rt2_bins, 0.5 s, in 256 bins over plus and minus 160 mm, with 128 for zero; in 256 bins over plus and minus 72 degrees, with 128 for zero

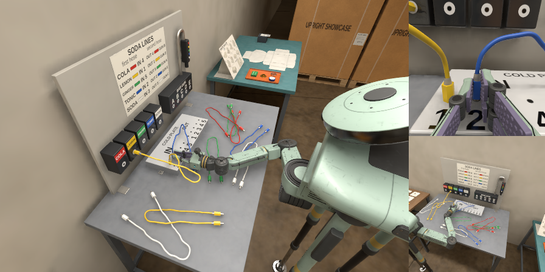R 809 -3 76, 98 21 -5, 21 -98 2, 10. Base. Camera 248 582 915, 41 -62 -66, -84 -54 -1

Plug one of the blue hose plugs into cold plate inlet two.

0 127 128 129 128 128 128 202 128 128 128
